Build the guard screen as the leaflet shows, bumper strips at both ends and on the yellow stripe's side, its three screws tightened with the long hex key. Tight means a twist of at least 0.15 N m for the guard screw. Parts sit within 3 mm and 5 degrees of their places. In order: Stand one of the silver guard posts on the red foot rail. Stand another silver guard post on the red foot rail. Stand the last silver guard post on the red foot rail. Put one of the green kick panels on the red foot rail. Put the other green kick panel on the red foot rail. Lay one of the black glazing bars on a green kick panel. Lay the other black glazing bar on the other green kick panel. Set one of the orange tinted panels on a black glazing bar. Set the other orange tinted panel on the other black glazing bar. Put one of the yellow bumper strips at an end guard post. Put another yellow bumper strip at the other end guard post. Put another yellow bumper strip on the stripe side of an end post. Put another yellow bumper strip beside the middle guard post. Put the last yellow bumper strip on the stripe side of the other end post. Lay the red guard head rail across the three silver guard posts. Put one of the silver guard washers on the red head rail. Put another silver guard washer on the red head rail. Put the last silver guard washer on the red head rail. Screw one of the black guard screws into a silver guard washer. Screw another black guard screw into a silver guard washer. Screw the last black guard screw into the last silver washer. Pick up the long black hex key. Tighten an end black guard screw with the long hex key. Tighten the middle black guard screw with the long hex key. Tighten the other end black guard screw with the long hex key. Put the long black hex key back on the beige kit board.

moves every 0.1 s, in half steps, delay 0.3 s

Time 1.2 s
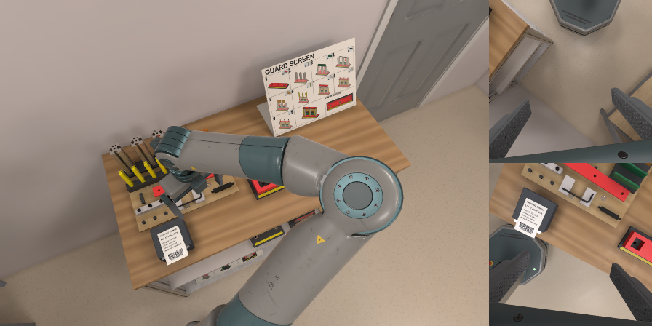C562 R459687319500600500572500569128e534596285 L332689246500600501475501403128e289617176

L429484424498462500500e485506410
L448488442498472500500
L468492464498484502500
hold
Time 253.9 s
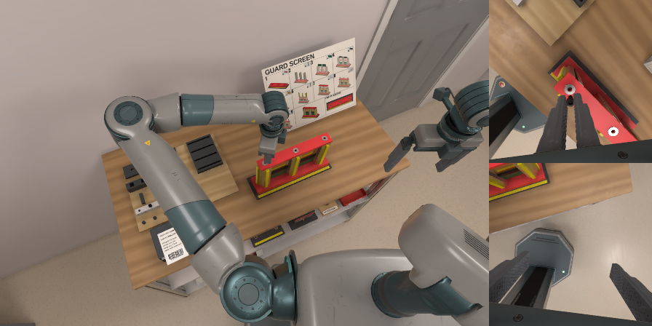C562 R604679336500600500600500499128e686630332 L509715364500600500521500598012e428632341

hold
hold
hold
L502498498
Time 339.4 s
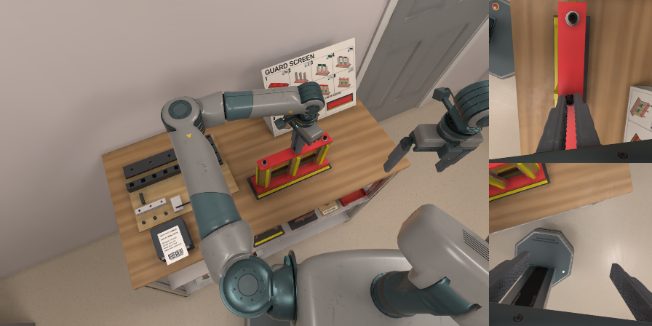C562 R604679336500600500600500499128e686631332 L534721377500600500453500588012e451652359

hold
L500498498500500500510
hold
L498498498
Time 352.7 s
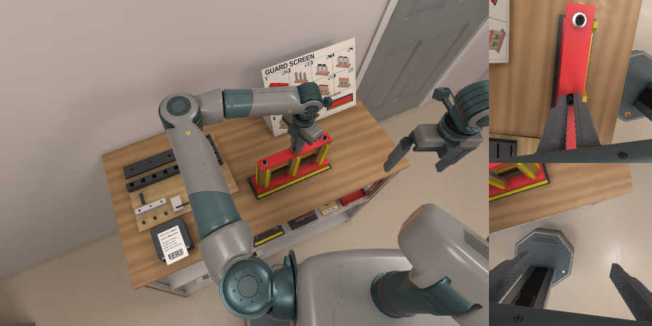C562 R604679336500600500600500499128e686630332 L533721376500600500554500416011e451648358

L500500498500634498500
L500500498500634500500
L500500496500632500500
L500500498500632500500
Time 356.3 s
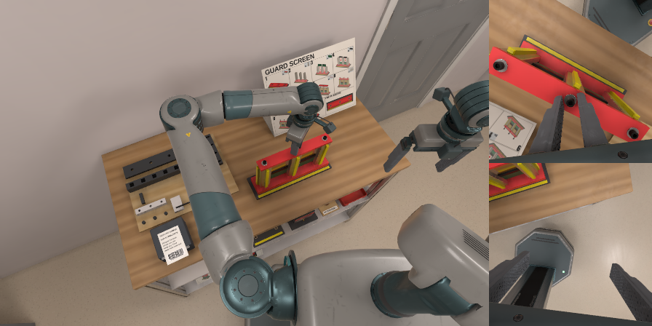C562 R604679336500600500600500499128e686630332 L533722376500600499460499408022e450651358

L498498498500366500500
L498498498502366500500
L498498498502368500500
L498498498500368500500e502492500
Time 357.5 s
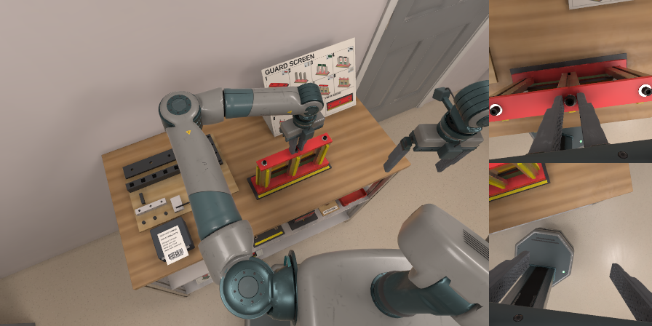C562 R604679336500600500600500499128e686630332 L534722376500600500586500551022e451647358

L500498498500414500500
L498498498500458500500
hold
L498498496500498500478
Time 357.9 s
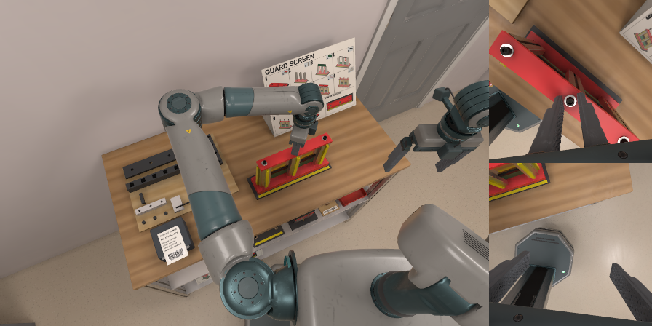C562 R604679336500600500600500499128e686630332 L534722377500600500524500597022e451645358

hold
hold
hold
L500498498500508500500
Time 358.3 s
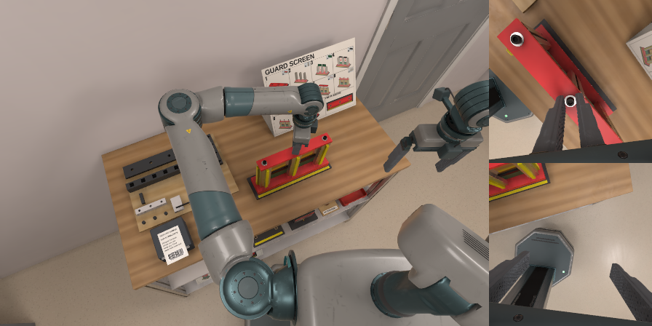C562 R604679336500600500600500499128e686630332 L533721376500600500513500599012e451645358

L500498498500546500500
L500500498500590500500
L500500498500620500500e502508502
L498500498500630500500
L498500498500634500500
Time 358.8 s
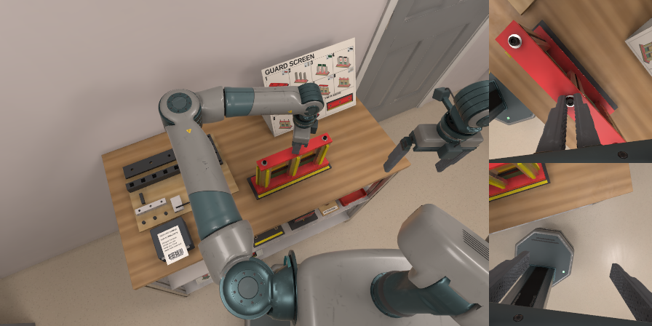C562 R604679336500600500600500499128e686630332 L533721376500600500522500598012e451645358

L498500498500634500500
L500500498500634500500e498506500
L500500498500632500500
L500500498500632500500
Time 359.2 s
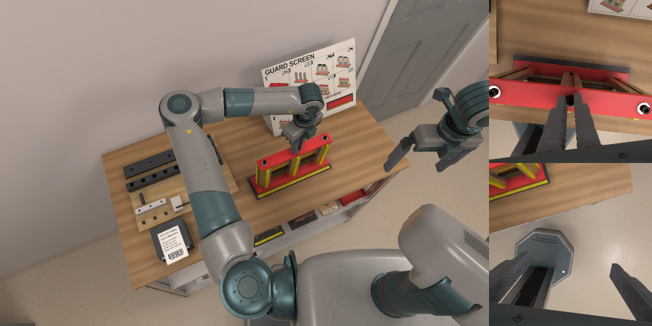C562 R604679336500600500600500499128e686630332 L533722376500600500584500554012e451646358

L500500498500634498500
L500500498500634498500
L500500498500634498500e498508500
L500500498500634500500
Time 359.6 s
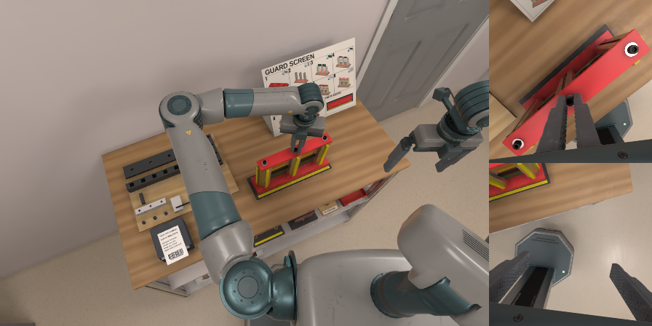C562 R604679336500600500600500499128e686631332 L533722376500600500597500474012e451648358

L500500498500634500500
L500500498500632500500
L498500498500632498500
L498500498500632498500e500504500
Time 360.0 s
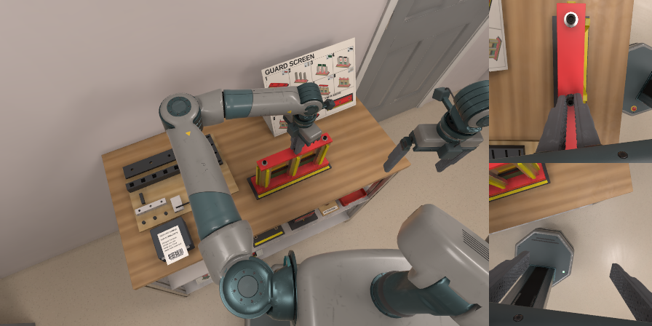C562 R604679336500600500600500499128e686630332 L533722377500600500545500411012e451649358

L498500496500634500500
L500500496500634500500
L500500498500634500500
L500500498500634500500
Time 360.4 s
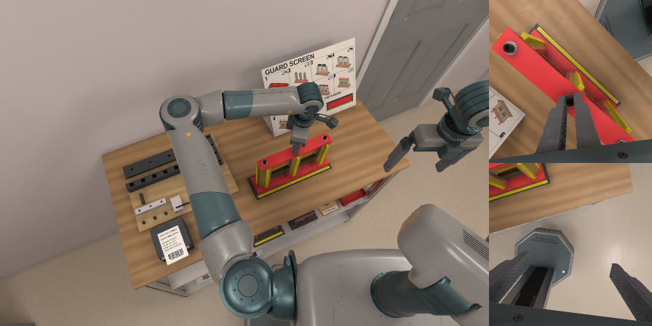C562 R604679336500600500600500499128e686630332 L533722377500600499464500407012e450650358

L500500498500634500500
L500500498500632500500e504506502
L500500498500632500500
L500500498500634500500
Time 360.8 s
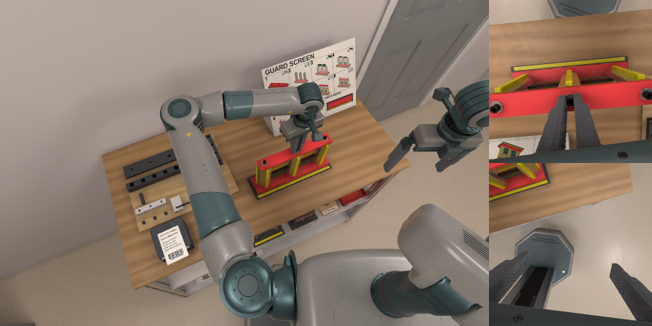C562 R604679336500600500600500499128e686630332 L533722376500600500407500464012e451651358

L500500498500634500500e498504500
L500500498500634500500
L500500498500626500500
L500500498500586500500
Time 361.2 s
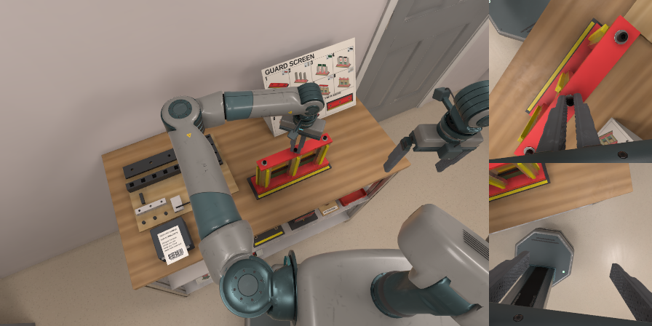C562 R604679336500600500600500499128e686630332 L533722377499600500411499545012e451652358

L498500498500542500500
hold
hold
hold
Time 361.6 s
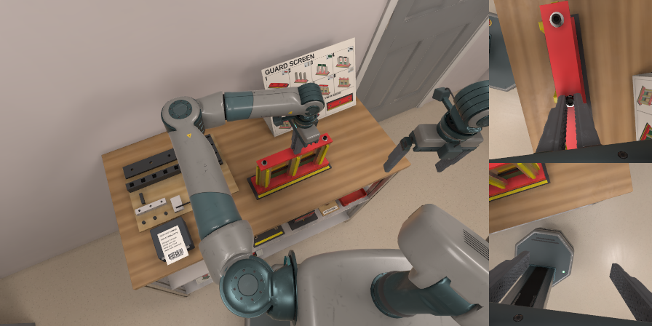C562 R604679336500600500600500499128e686630332 L533722377499600500466500594012e451653359

L500500498500500500510
hold
hold
hold
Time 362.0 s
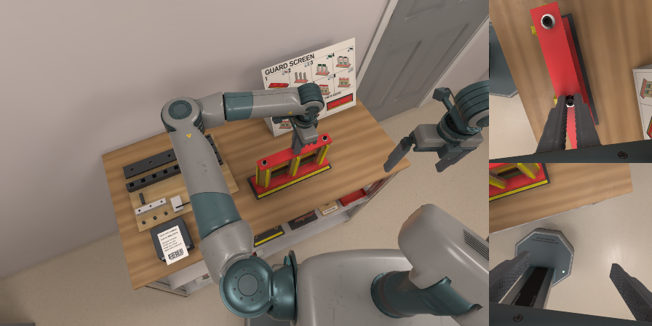C562 R604679336500600500600500499128e686630332 L533722377499600500471500596012e451653358

L498496496500492500500
L498496496500454500500
L498494498500410500500e500494500
L498494498500380500500
L500494498502370500500
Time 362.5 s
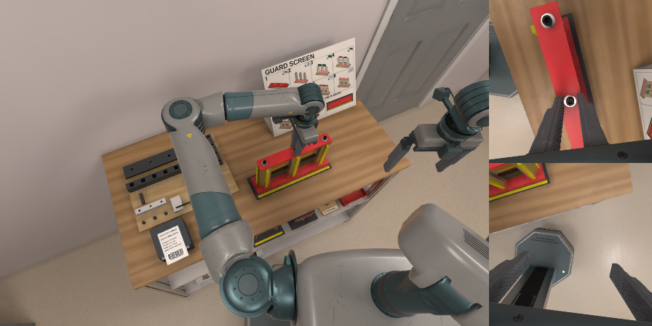C562 R604679336500600500600500499128e686630332 L534722377499600500470500595022e451653359

L500494496502366500500
L500494498500366500500e500494500
L498494498500366498500
L498494498500366500500
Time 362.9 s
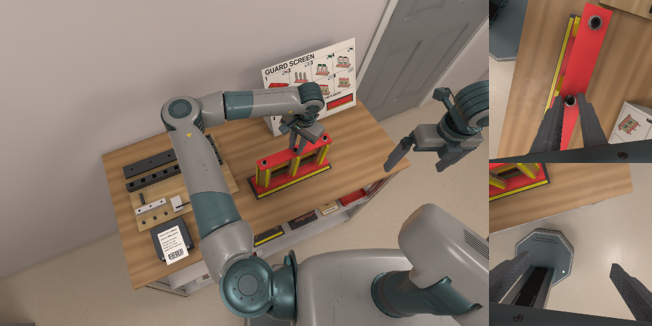C562 R604679336500600500600500499128e686630332 L533721376499600500419500558022e451652358

L498494498500368500500e502492500
L500494498500368500500
L500494498500366500500
L498492496500374500500
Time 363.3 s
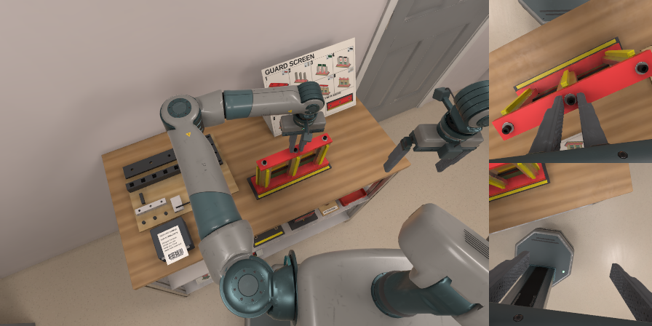C562 R604679336500600500600500499128e686630332 L533721376500600500402500478022e451651358

L496480496500412500500
L488466494502456500500
L456464484502478500500e458476478
L420472473500482500497e424480461
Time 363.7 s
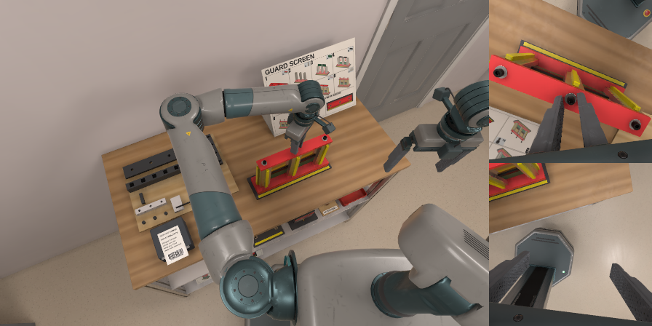C562 R604679336500600500600500499128e686630332 L534720376500600499450499413022e451649358

L392490461500478498500
L378502457498476500500
L374514455498474500500
L374518457498474500500
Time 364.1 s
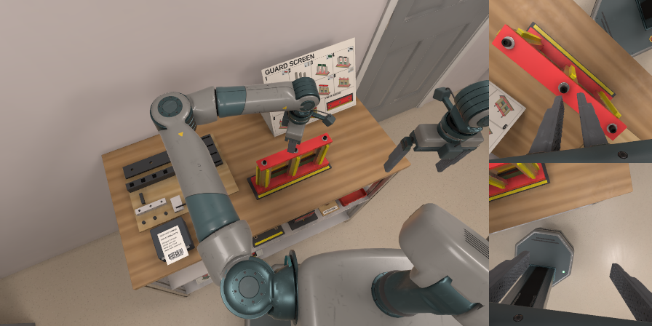C562 R604679336500600500600500499128e686630332 L527714374500600500472500404019e444645355

L376518457500474500500
L376516457500474502500e403514405
L376516455500472502500e411510399
L376516455498472502500
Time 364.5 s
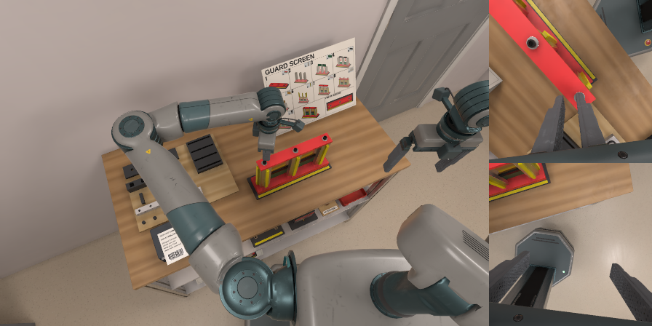C562 R603679336500600500600500499128e686630332 L505716367501600500488500401019e423647341

L376518455498474500500
L376518457500474500500
L376518457500474502500
L378516457500474502500
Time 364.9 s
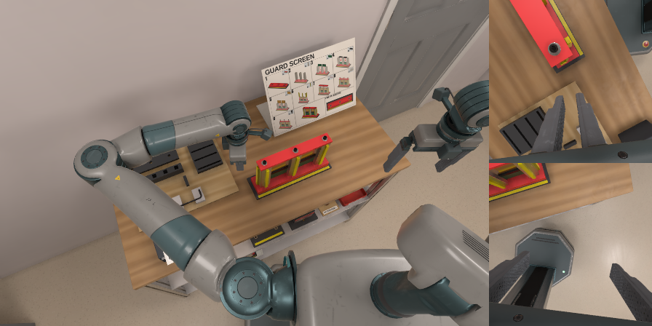C562 R604679336500600500600500499128e686631332 L482719360501600500505500400019e405650322

L378516455498474502500
L380520457500474502500
L384534459500474502500
L396554463500476502500
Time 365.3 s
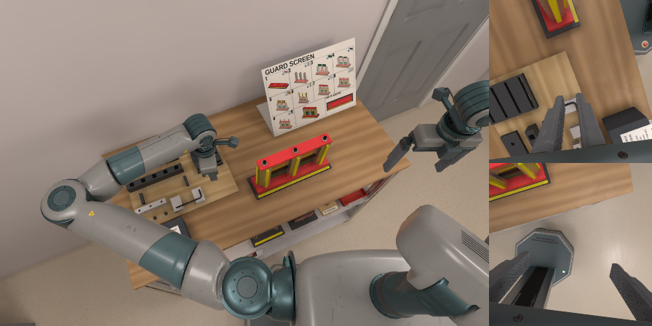C562 R603679336500600500600500499128e686631332 L459723352501600500521500402019e392654299

L424582473500482502500
L454606482
L480620492500496500500
L494618496
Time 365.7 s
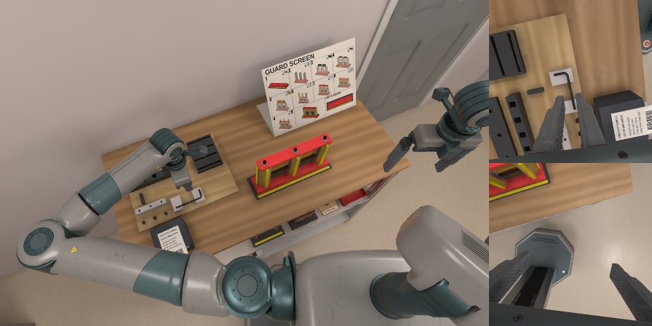C562 R603679336500600500600500499128e686631332 L438729345501600500536500407019e386657277

L500594498
L502566496e502508522
L502532496e502500516
hold
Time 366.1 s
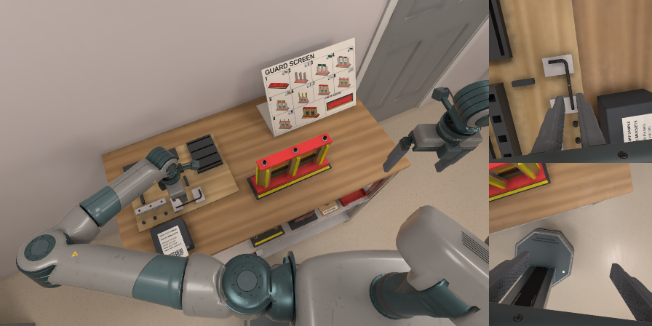C562 R603679336500600500600500499128e686631332 L432750343501600499541499409019e386660275

hold
L502498500
hold
L502500498
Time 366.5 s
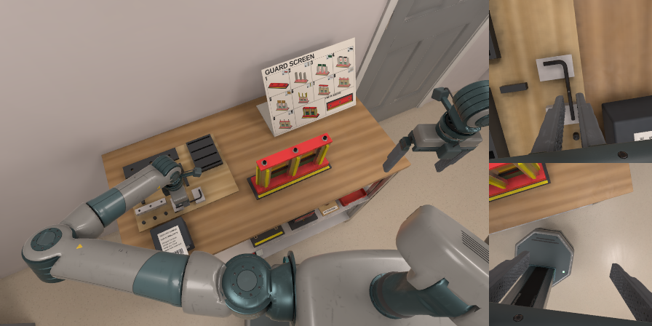C562 R603679336500600500600500499128e686631332 L432759343501600500541499409019e386661277

L502508498500500502500
L502520498
L502532500
L502536500
L502528500
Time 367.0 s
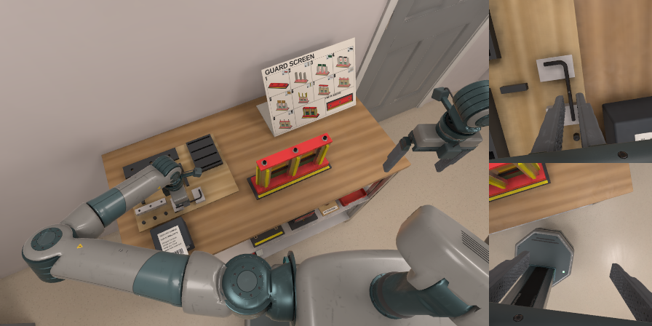C562 R603679336500600500600500499128e686631332 L432759343501600500541499409019e387661278

L502516498
L502506498
hold
hold
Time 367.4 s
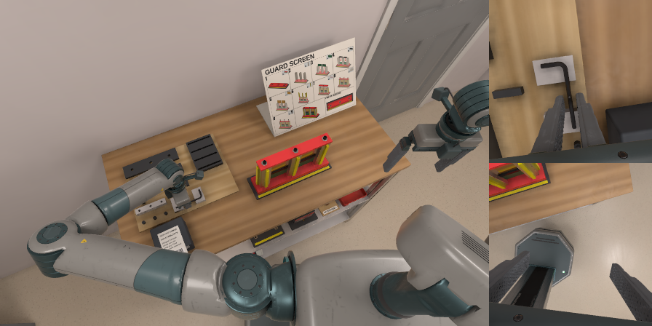C562 R603679336500600500600500499128e686631332 L432766343500600499541499409019e387663280

L502498498502500500481
hold
hold
hold
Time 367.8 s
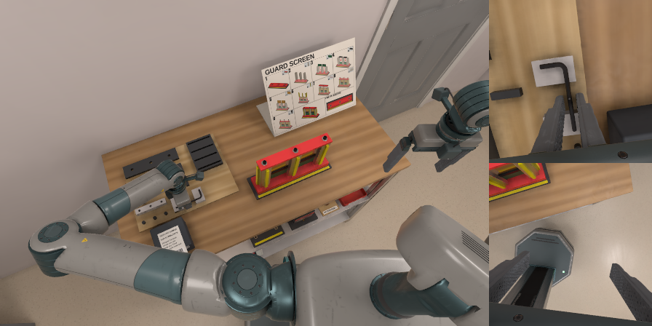C562 R603679336500600500600500499128e686631332 L432767343500600500541500409019e387663281

L500496498
L500484498
L502472500
L502464498
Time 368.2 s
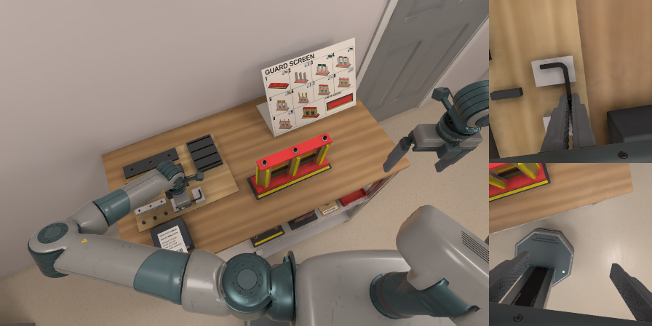C562 R603679336500600500600500499128e686631332 L432767343500600500541500409006e387663280

L502464498
L502474498
hold
hold
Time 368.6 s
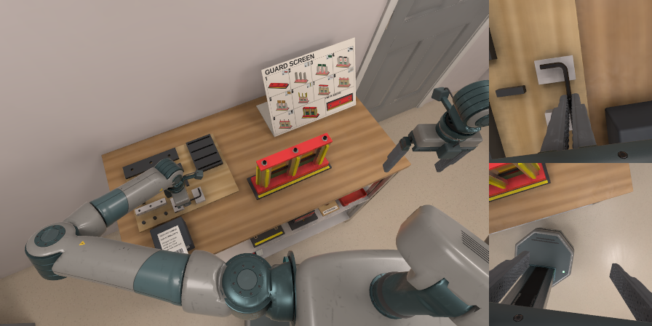C562 R603679336500600500600500499128e686631332 L432762343500600501541500409006e387662279

hold
hold
hold
hold
L504496498
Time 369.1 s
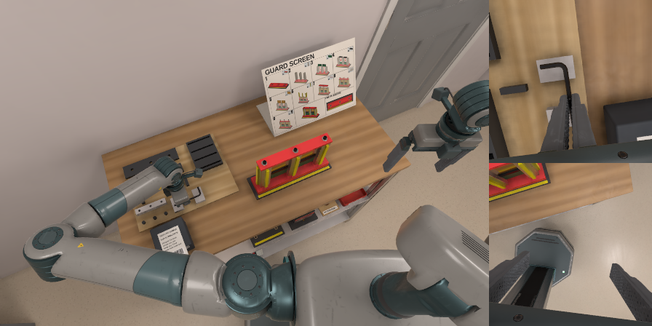C562 R603679336500600500600500499128e686631332 L432760343500600500541500409006e387662278

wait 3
L504484500
L512468504500500498500
L538450514504500492500
R500500498 L566440526506500486500
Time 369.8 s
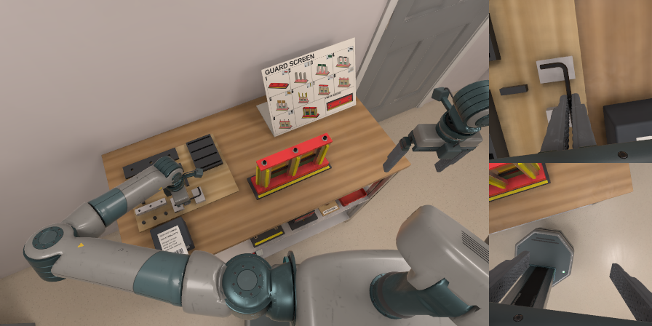C562 R603679336500600500600500499128e686631332 L432760343500600500541500409006e387662278

R490502506500498504500 L590436537510500480500
R472504518498496510500 L600436543510500476500
R444508538496490518500 L606438545512500476500
R418510555494486524460e468532540 L608436547512500474500
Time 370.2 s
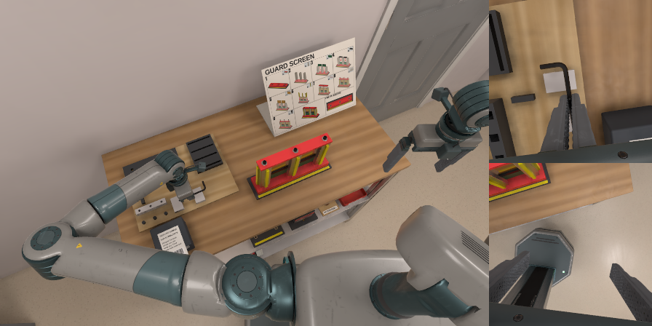C562 R603679336500600500600500499128e686631332 L440751347506600503541500409006e387661279

R402512567494484530460e458540546 L608438545512502474500
R394512571494484532460e458544546 L606436545512502474500
R392514573496484534460 L606436543512500474500
R392512573496484534460 L606434543512500474500e516488554
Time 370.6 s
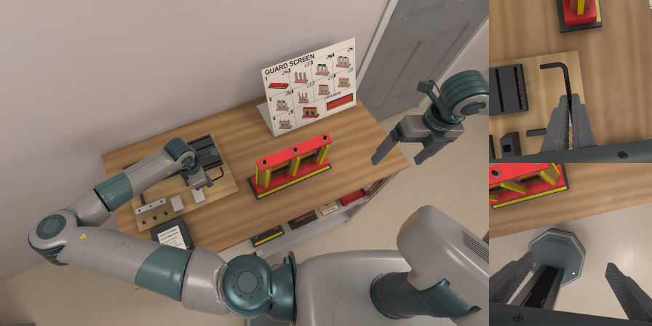C562 R592681344489599496599511505099e682634337 L459740355521597510541500409006e388660286

R392512573496484534477 L608436543512500474500e520486556
R390510571494484534500 L608436543512500474500
R390510573494484534500 L606436543512500474500
R390510573496484534500 L606434543512500474500
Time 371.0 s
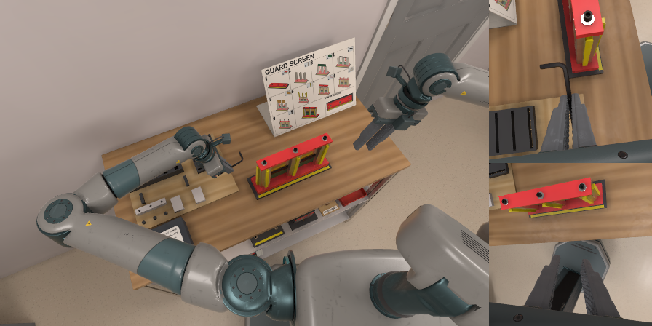C562 R573683358470595490594531514024e673643346 L478729364536592516541500409006e391658295

R392510573496484534500 L606434543512500474500
R394510571496484534500 L606434543512500474500
R396510569496486534500e418554533 L604434541512500474500e532496562
R402508565496486532500e416550529 L598438539512500476500e532492560
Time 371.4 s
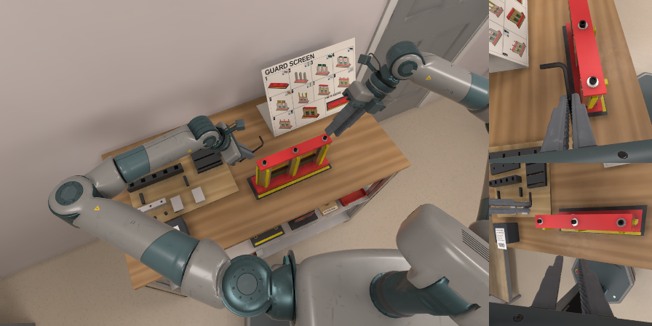C562 R553686371453586482584550522025e661653354 L497718372549584522541500409006e395657305

R422504551496490526500e430540520 L578450531510500482500
R446502534498492518500e446526514 L554464520506500488500
R472500518 L528480508504500492500
R490496504502500506500
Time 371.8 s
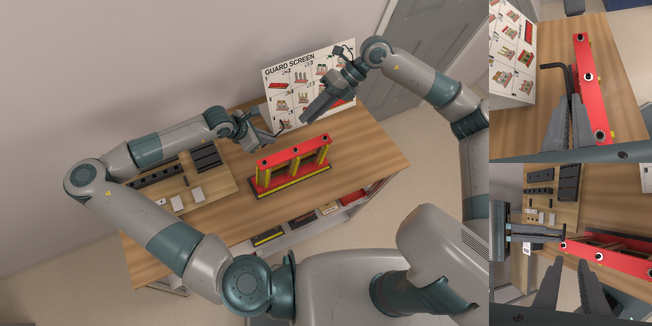C562 R535688384440575473570566528025e647663360 L515707380561574527541500409006e401656316

R500496498 L504496498
hold
R502498498500500500500
hold
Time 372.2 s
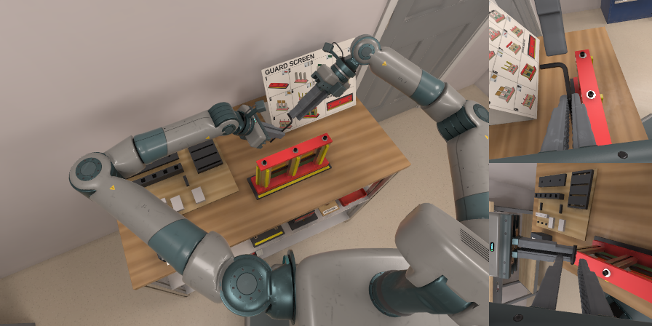C562 R529688388436571472565570529025e640666362 L520704382565571529541500409006e403655319

R502498498
R502500496
R498510494
R490524490
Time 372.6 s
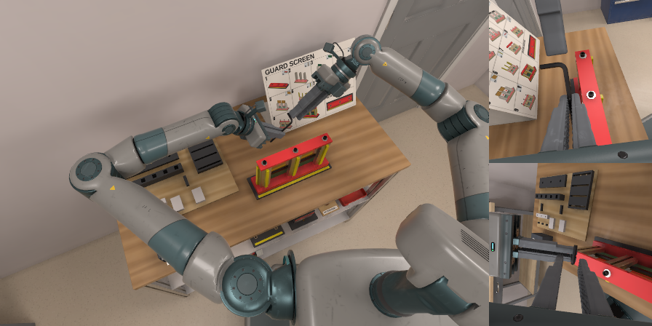C562 R529688388436571472565570529025e640666362 L520704382565571529541500409006e403655319

R476540484
R464546480
R462544480
R468534480
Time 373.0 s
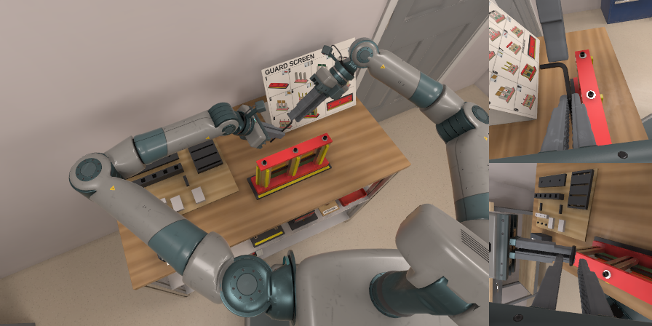C562 R528691387436571472565570529025e640667362 L520704382565571529541500409006e403655319

R482520488
hold
hold
R504498498500498502476
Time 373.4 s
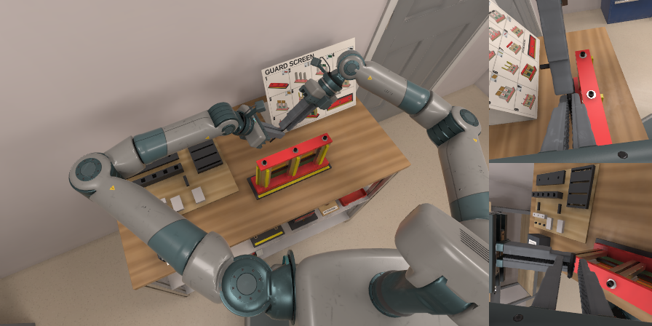C562 R521699384436571471565570529025e636672362 L520704382565571529541500409006e403655319

hold
R502498496
hold
hold
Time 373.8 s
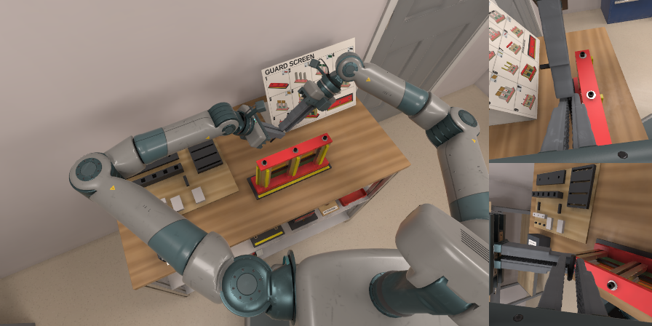C562 R521699384435571471564571529006e636673362 L520704382565571529541500409006e403655319

hold
hold
hold
L502498498500500500516
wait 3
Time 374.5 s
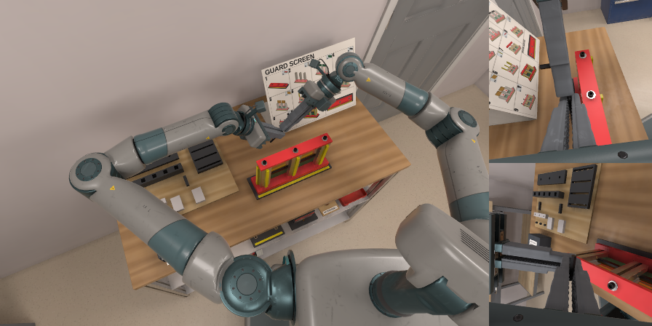C562 R521699384435570471564571529006e636673362 L520704382565571529541500409006e403655319

L498492494
L490482490
L472468484
L452454478
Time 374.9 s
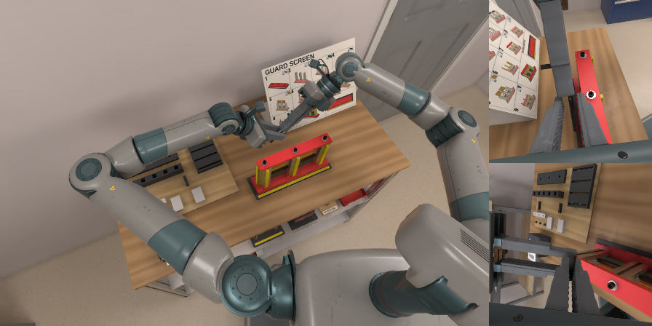C562 R521699384435571471564571529006e636673362 L520704382565571529541500409022e403655319

R508498498502502496500 L426450476
R520498502502504492500 L406454479
R544498508506506486500 L392462483
R570498516508508476500 L386468485
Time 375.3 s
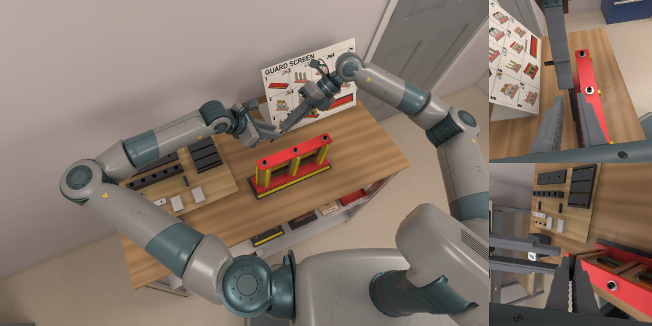C562 R521699384435571471564571529006e636673362 L513698380565571529541500409022e400654314

R592498519512510470500 L386472485
R600498519512510466500 L386472485
R604498521514510464500 L386472485
R604498521512510462500e530438494 L388472485
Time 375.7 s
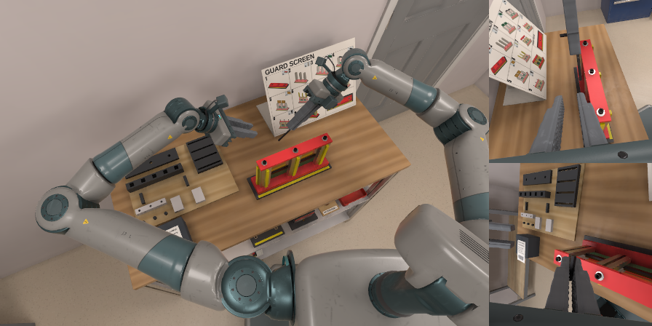C562 R529699386442578476573563529006e640669362 L493691377565570529541500409022e392654298

R604498521512512462500e526440492 L404476487
R602498521512512464500e526448490 L430482490
R590498517512510468500e522456490 L460488494
R570496514508508476500 L482492498
